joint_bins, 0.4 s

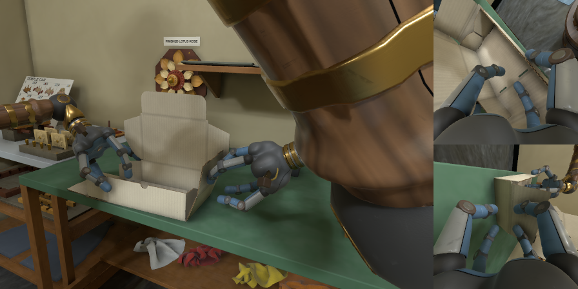R joints 62 41 -79 75 98 -80 -47, 660 -204 80, -1 85 -53, 67 40 62, 56, tips 0 -37 179, 37 0 179, 0 38 179, -38 0 179. L joints 59 26 -73 87 74 -81 13, 631 85 53, 1 -78 -63, -100 0 -1, 148, tips 0 68 180, 15 0 178, -2 -99 179, -41 0 177. Torso joints 413. Base. Camera 80 -422 360, 89 37 -27, 39 -92 4

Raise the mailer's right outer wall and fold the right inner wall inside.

123 124 123 144 114 139 147 73 128 128 128 127 128 128 128 128 128 128 128 128 128 128 128 128 128 128 128 174 128 128 128 128 128 128 128 128 128 124 129 129 128 128 128 128
